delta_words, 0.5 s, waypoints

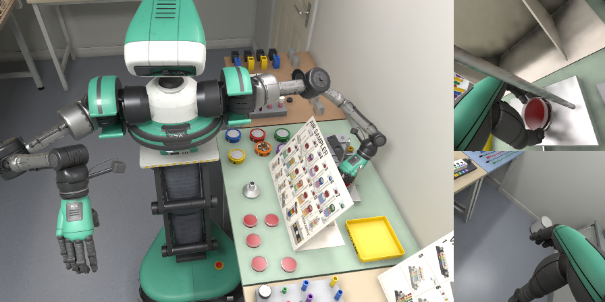R -302 780 436, 0 100 0, 15 0 -99, 96, tips 15 -12 123, 21 106 124, 4 106 125, -13 107 122, -28 104 102. L 491 1148 934, 5 99 -12, 91 0 42, 52, tips 15 -12 124, 23 -80 125, 6 -79 125, -10 -43 56, -22 -42 51. Base. Camera 1188, 1 72 69, 100 -2 0

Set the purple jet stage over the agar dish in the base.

R right 0 L up 99 open 12t500505500i500494500m500493500r500503506l501502507 B500500500
